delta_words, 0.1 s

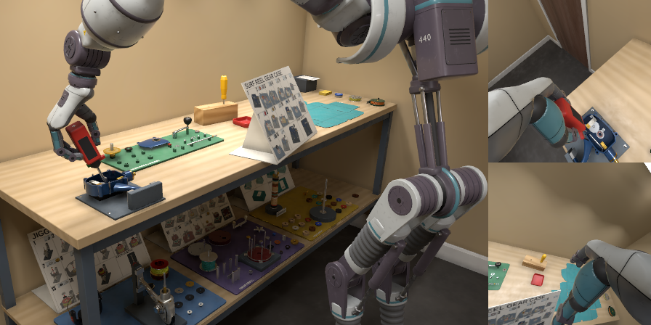R 165 17 1769, 0 100 0, -44 0 90, 119, tips 21 -14 152, 30 130 154, 6 130 155. L -397 408 1112, 27 91 32, 73 -41 54, 36, tips 21 -29 153, 29 -85 154, 5 -86 154. Base. Camera 584, 1 37 93, 100 -3 0

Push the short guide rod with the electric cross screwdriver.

R right 1t500500500 L right 1 up 3 away 2 tipaway 0 close 15t503466489i500523493m501512496 B500500500
